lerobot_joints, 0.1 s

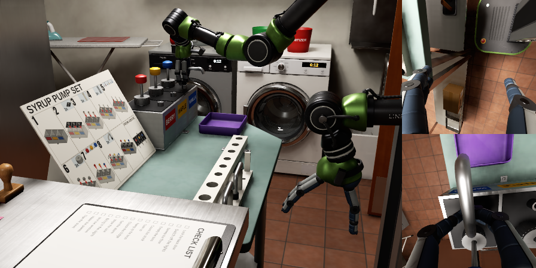R joints 19 36 72 -40 -93 -113, 632 -485 964, -1 -3 -100, 6 100 -3, 2, tips 0 -14 143, 12 -6 137, -12 18 146. L joints -4 -53 138 1 -110 2, 130 218 846, 25 0 -97, -97 3 -25, 126, tips 0 75 145, 12 -74 147, -12 -74 147. Torso joints 661. Base. Camera 181 1076 1340, 23 -91 -34, -97 -24 -1
{"right_j1.pos": 18.6, "right_j2.pos": 35.6, "right_j3.pos": 71.6, "right_j4.pos": -39.9, "right_j5.pos": -93.3, "right_j6.pos": -113.0, "right_grip.pos": 2, "right_thumb_x.pos": 0.0, "right_thumb_y.pos": -13.8, "right_thumb_z.pos": 143.1, "right_index_x.pos": 11.5, "right_index_y.pos": -6.0, "right_index_z.pos": 136.6, "right_middle_x.pos": -11.5, "right_middle_y.pos": 17.6, "right_middle_z.pos": 146.2, "left_j1.pos": -3.7, "left_j2.pos": -52.9, "left_j3.pos": 138.0, "left_j4.pos": 0.6, "left_j5.pos": -110.5, "left_j6.pos": 2.3, "left_grip.pos": 100, "left_thumb_x.pos": 0.0, "left_thumb_y.pos": 75.2, "left_thumb_z.pos": 145.4, "left_index_x.pos": 11.5, "left_index_y.pos": -74.0, "left_index_z.pos": 146.6, "left_middle_x.pos": -11.5, "left_middle_y.pos": -74.0, "left_middle_z.pos": 146.6, "t1.pos": 661.2, "forward.pos": 0.0, "left.pos": 0.0, "turn_left.pos": 0.0}

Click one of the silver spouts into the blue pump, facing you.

{"right_j1.pos": 18.4, "right_j2.pos": 35.7, "right_j3.pos": 71.1, "right_j4.pos": -40.0, "right_j5.pos": -93.2, "right_j6.pos": -112.7, "right_grip.pos": 26, "right_thumb_x.pos": 0.0, "right_thumb_y.pos": -23.9, "right_thumb_z.pos": 145.2, "right_index_x.pos": 11.5, "right_index_y.pos": 27.0, "right_index_z.pos": 146.1, "right_middle_x.pos": -11.5, "right_middle_y.pos": 27.0, "right_middle_z.pos": 146.2, "left_j1.pos": -3.5, "left_j2.pos": -52.8, "left_j3.pos": 137.9, "left_j4.pos": 0.6, "left_j5.pos": -110.6, "left_j6.pos": 2.2, "left_grip.pos": 100, "left_thumb_x.pos": 0.0, "left_thumb_y.pos": 75.2, "left_thumb_z.pos": 145.4, "left_index_x.pos": 11.5, "left_index_y.pos": -74.1, "left_index_z.pos": 146.5, "left_middle_x.pos": -11.5, "left_middle_y.pos": -74.1, "left_middle_z.pos": 146.5, "t1.pos": 661.2, "forward.pos": -0.1, "left.pos": 0.0, "turn_left.pos": 0.0}
